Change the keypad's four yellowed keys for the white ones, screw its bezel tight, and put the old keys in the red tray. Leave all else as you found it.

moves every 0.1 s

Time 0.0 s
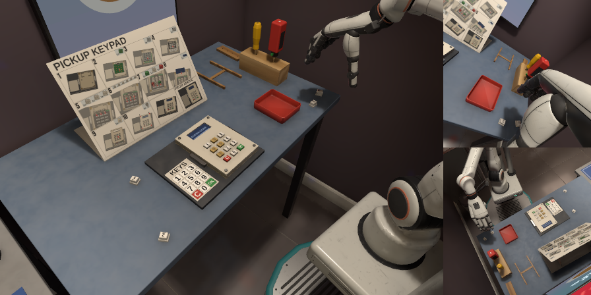C546 R583626451501600500437501578136t521485675i530648677m506649678r482650673l460647646e617557326

hold
B504503500
B515510500
B528519500
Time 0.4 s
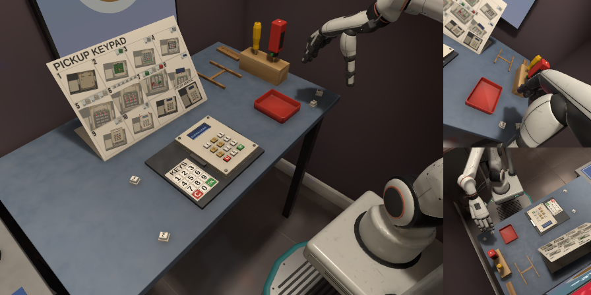C546 R579625453500600500437500578136t521485675i530648677m506649678r482650673l460647646e614557327

B538526500
B541529500
B539527500
B531521500
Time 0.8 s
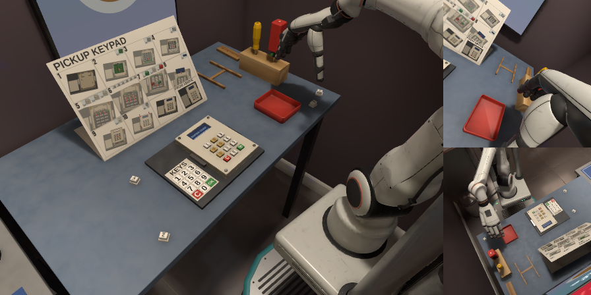C546 R558626459501600500437501578136t521485675i530648677m506649678r482650673l460647646e595557333

B519513500
hold
hold
hold
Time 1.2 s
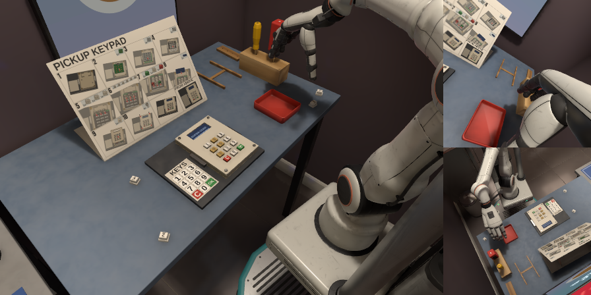C546 R555626460501600500437501578136t521485675i530648677m506649678r482650673l460647646e589557335

hold
hold
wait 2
Rr500499500
Ri502500500m501500500r500474501l501492504
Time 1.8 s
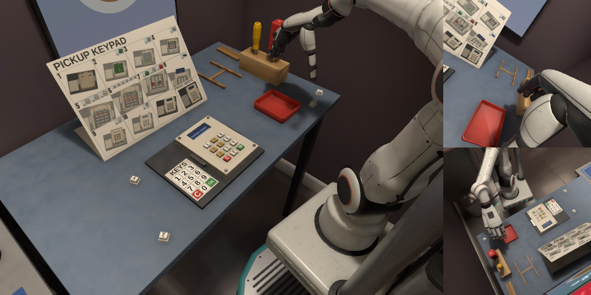C546 R555626460501600500437501578136t521485675i530648677m506649678r482648673l460647646e589557335

Ri503500500m502500500r501432485l504456509
Ri503500500m503500500r503413443l509416484
Rr503440428l509420443
Rr502477445l506459435
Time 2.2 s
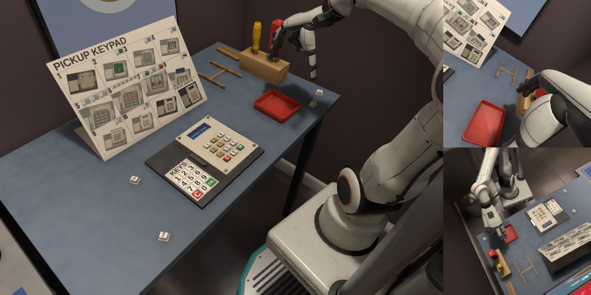C546 R555626460501600500437500578136t521484675i533648677m509649678r485557609l470554612e589557335

Rr501497479l501494461
R500500500r501500497l500502485
R500499500t500502501i500495501m500498500r500501494l501500494
R501494502499501500500t500507501i500489501m500492500r500501494
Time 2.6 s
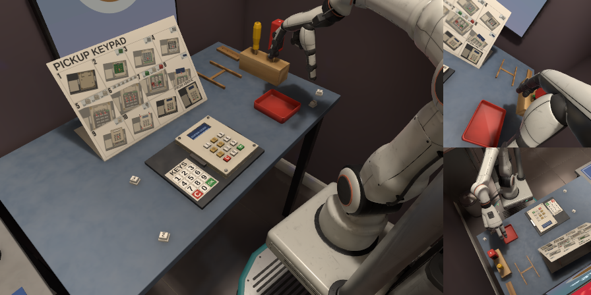C546 R555625460501600500438501578136t521485675i533645678m509648678r486557597l470555586e589557335

R502488504498504501500t500512502i500486501m500488500
R504490512496510503500t500514501i501489500m500488500
R506495520494517504500i501489500m500488500
R508502525491523507500i500489500m500488500
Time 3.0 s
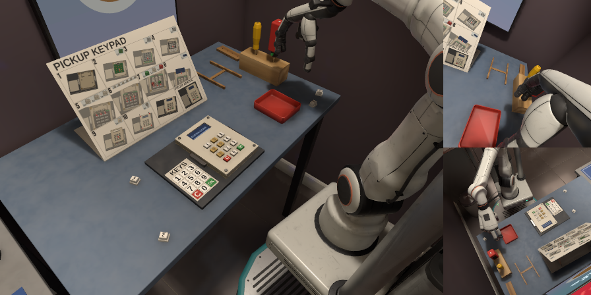C546 R557622466495600492454504588108t522501678i534628678m509632678r486557594l470555585e589556340

R509505525491527509500t500503498i500489500m500488500
R510507524491529510500t500509500i500489500m500488500
R510507523492531511500t500511500i500490500m500488500
R509508521494531511500t500512500i500496500m500495500
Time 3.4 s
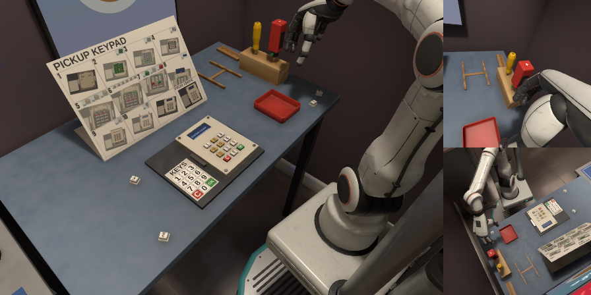C546 R560625476473595485495514599084t522510677i534615678m509617678r486557594l470555585e588555349

R508508519495531512500t500510500i500497500m500495500
R508508518497531513500t500501500i500497500
R508510518498531514500t500512499i499491499m500491498r500501497l500501497
R506511518499531514500t500503500i500500499m500499500r500501500l500501500
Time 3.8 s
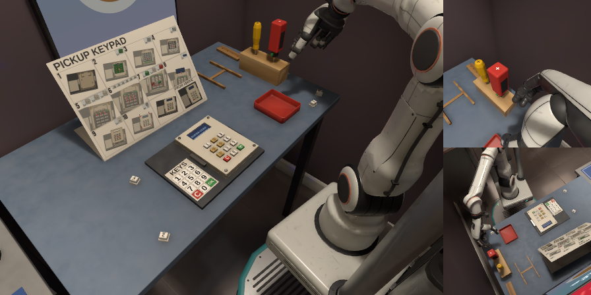C546 R561629485450586497536524590068t522520676i533609678m509610677r486557592l470556583e588555352

R505512518501530513500t500510499i500498499m500496499r500500499l500500499
R503512517502526511500t500498500i500505500m500503501r500500502l500499502
R500510516502521509500
R497509514502516506500i500503501r500500501
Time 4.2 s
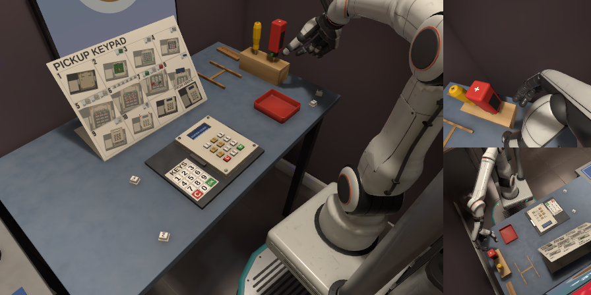C546 R562633494439577519561531573070t522521676i533613678m509612678r486557594l469555585e588555353

R494508511502510503500l501500500
R495505506
R498501502501501500500
R500499500
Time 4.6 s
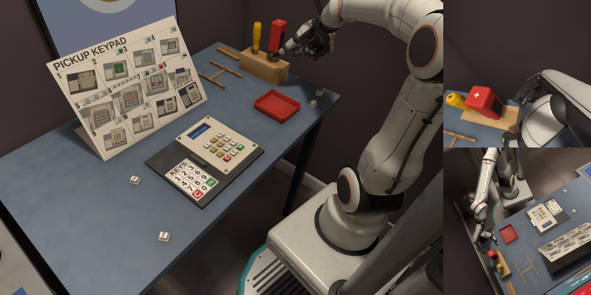C546 R560635497439576524565531569072t522520676i533613678m509613678r486557594l470555585e588555355

hold
R500500500
R500502507500498500500
R498504514500496500500t500503500i500498500m500498500
R493507516500496500500t500502500i500499500m500499500
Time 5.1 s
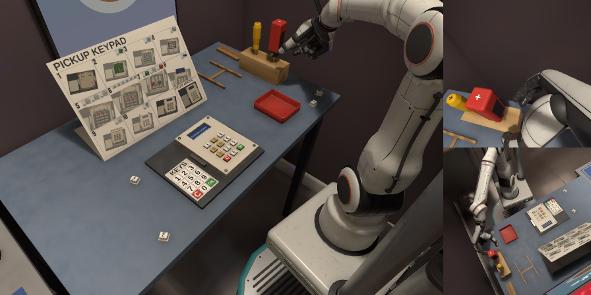C546 R559636500438576522563531571071t522520676i533613678m509612678r486557594l470555585e587555359

R488508514t500506500i500497500m500497500r500500498l500501498
R485509513t499500500i500499500m501500500r500500499l500501500
R485509513t500503500i500498500m500498500r500500499l500500499
R488508510t500501500i500498500r500500501l500500501
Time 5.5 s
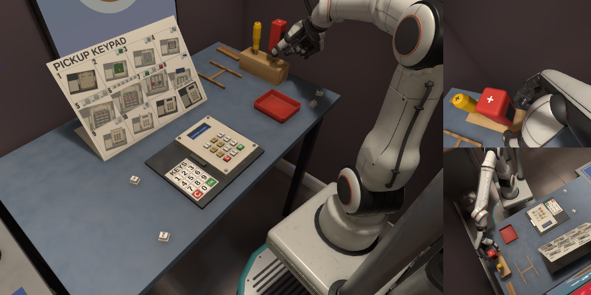C546 R553640506438576520562531572066t521524676i533611678m509611678r486557593l470556584e586556367

R491505507t500501500i500499500m500499500
R496502503t500504500i500497500m500498500r500500499l501500499
Rt500502500i500496500m500497500r500500501l501500500
Rt500503500i500498500m500498500r500500499
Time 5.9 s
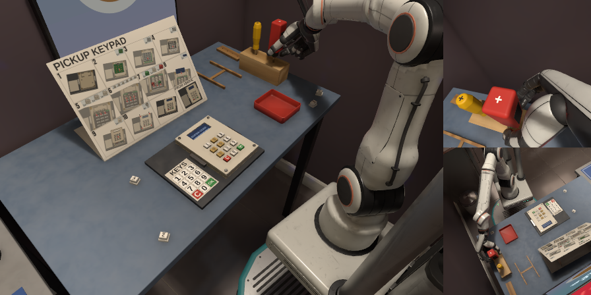C546 R551642508438576521562531572060t522527676i533608678m509608678r486557593l470556584e586557369

Rt499500500i500498500m500499500r500500501
Rt500506500i500493500m500494500
Rt500511500i500488500m500489500
Ri500493500m500488500
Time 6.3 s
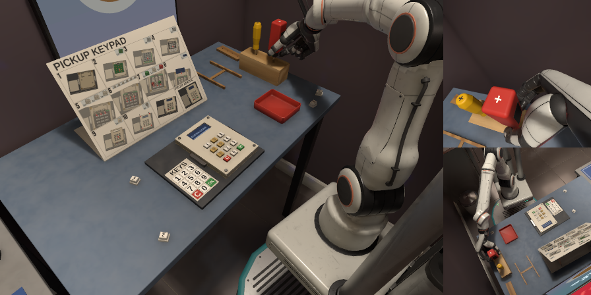C546 R551641508438576521562531572047t521532677i534600679m509599678r486557594l470556584e586557369

Rt500498500i500499499m500495500
R500500500t500501499i500495499m500501500
Rt501505499i499493499m500501500r500500498l500500499
Rt501511498i499492499m500498499r500500496l500500496
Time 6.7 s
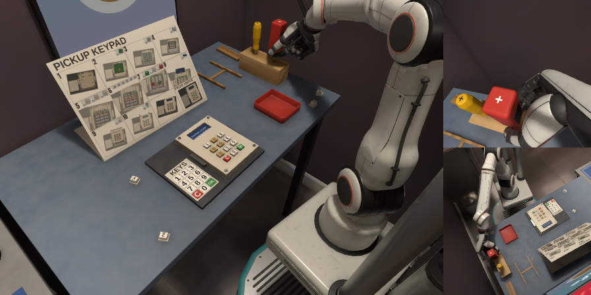C546 R551642509438576521562531572044t521532677i534597678m509597678r486557593l470556584e586557369

Rt501513498r500500496l501500496
Ri500495499m500497499r500500496l501501496
Rr500500496l501501496
Ri500495499m500497499r500500496
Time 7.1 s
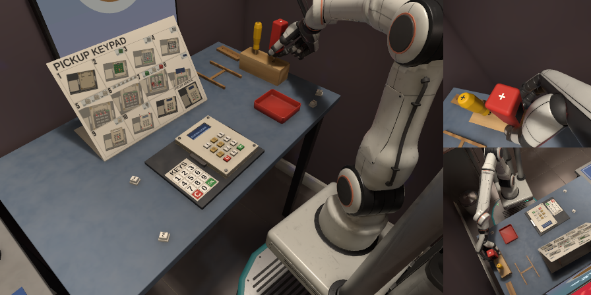C546 R551642508438576521562531572039t522535676i534595678m509595677r486557587l470557578e586557369

Rr500501496l500501497
Rr499501496l500501497
hold
Rt500504499i499501500m500502500r500500501l501499501
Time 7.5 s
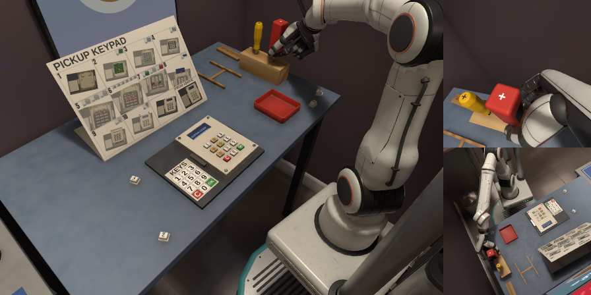C546 R551642508438576521562531572038t522535676i534594678m509594677r486558583l470558575e586557369

Rt500495500i499509500m500509501r500498504l500500504
Rt500490500i500514500m500513501r500500509l500499505
Rt500490501i500513501m500512501l500499503
Ri500507500m500506500l500500502
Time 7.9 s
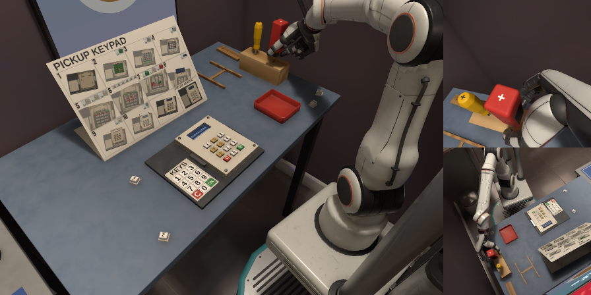C546 R551642509438576521562531572061t522525677i534608678m509608678r486557592l469556580e586557369

Rt500498500r500500503l500500502
Rl500500502
R500498499i500499500l500500502
R498494499499500496500l501500502
R497489500497499492500
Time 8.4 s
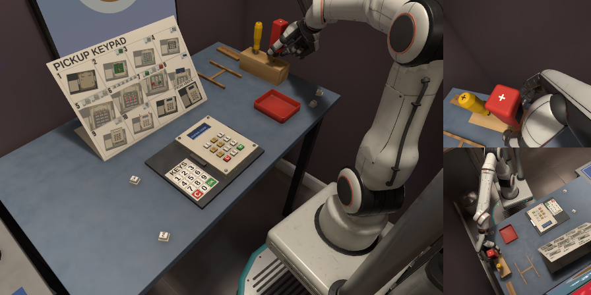C546 R551641508440577521563530572062t522525676i533608678m509608678r486557594l469557583e586557369

R495485501496498489500l501499501
R495483502496498487500l500499501
R493482502496497485500
R493482502495497484500
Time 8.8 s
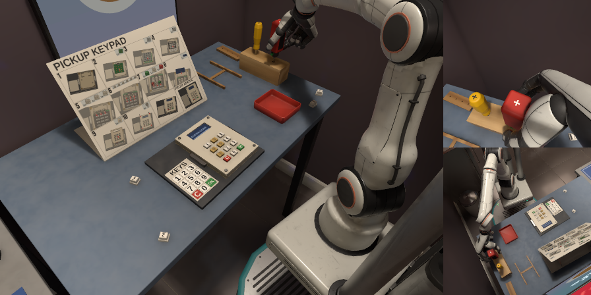C546 R550635509455588515565522572062t522525676i533608678m509609678r486557594l469556584e584557372

R494483502495497484500
R495486502495497484500
R495490501495497483500
R495494501495497484500
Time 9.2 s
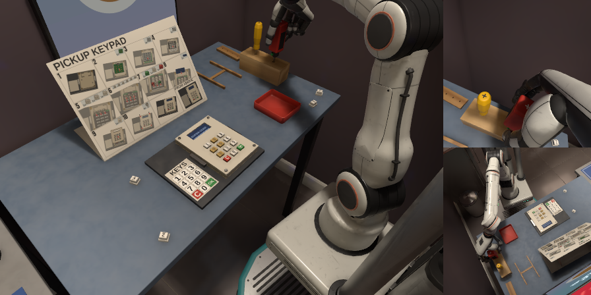C546 R549629509477597507567510574062t522525676i533608678m509609678r486557594l469556584e579559379

R496498501495497485500
R497501500496497486500
R498503500497498489500
R499503499498499493500
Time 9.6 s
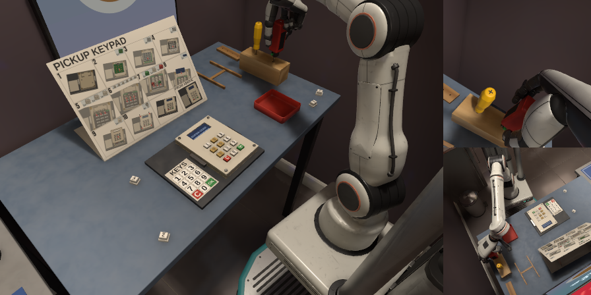C546 R548629510497600501566501575062t522525676i533608678m509609678r486557594l469556584e574562385

R500502499
R500500499
hold
Rt500503500i500497500m500497500
Rt500509500i500492500m500491500
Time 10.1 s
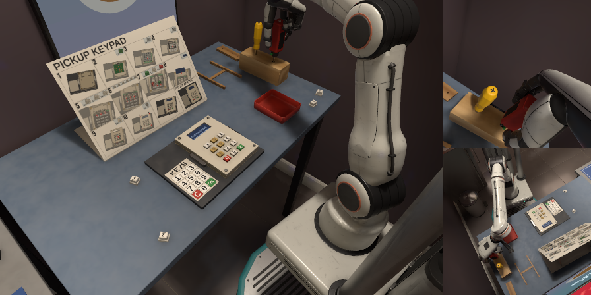C546 R548630510500600501565500576061t522525676i533607678m509608678r486557594l469556584e574563386

Rt500511500i500489500m500488500
Rt500511500i500489500m500488500
Rt500510500i500501500m500488500
Rt500501500i500499500m500494500
